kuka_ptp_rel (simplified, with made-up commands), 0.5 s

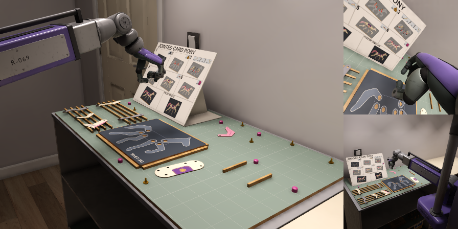R joints -23 101 61 -15 -67 25, 649 224 185, -1 0 -100, 100 0 -1, 5, tips 18 30 104, 18 65 105, 6 37 87, -9 32 78, -18 32 70. Torso joints 697. Base. Camera 272 -809 452, 38 86 -33, 91 -40 0

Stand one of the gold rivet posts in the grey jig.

PTP_REL {A1 10.42, A2 -5.83, A3 58.7, A4 6.18, A5 7.96, A6 -9.71}
GRIP(5.5)
